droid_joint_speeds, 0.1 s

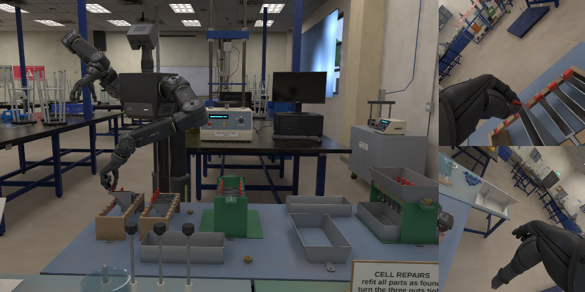R joints 143 23 -115 127 -89 66 -80, 411 -25 496, 0 0 -100, 100 0 0, 81, tips 13 -10 103, 18 89 104, 3 90 105, -11 90 102, -24 88 86. L joints 60 56 -87 98 78 -42 -18, 480 205 158, -7 12 -99, -51 85 14, 1, tips 12 -33 104, 20 -46 106, 6 -47 105, -8 -34 51, -17 -33 47. Torso joints 912. Base. Camera 1379 1298 562, -83 -53 -17, -54 84 1

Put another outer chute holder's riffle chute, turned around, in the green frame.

[0.00, 0.00, 0.00, 0.00, 0.00, 0.00, 0.00, 0.00, 0.000, 0.000, 0.000, 0.000, 0.000, 0.000, 0.000, 0.000, 0.000, 0.000, 0.000, 0.000, 0.000, 0.000, 0.000, 0.29, 0.45, 0.22, 0.50, 0.07, -0.40, 0.68, 1.00, 0.000, 0.000, 0.000, 0.000, 0.000, 0.000, 0.000, 0.000, 0.000, 0.000, 0.000, 0.000, 0.000, 0.000, 0.000, 0.000, 0.000, 0.000, 0.00]
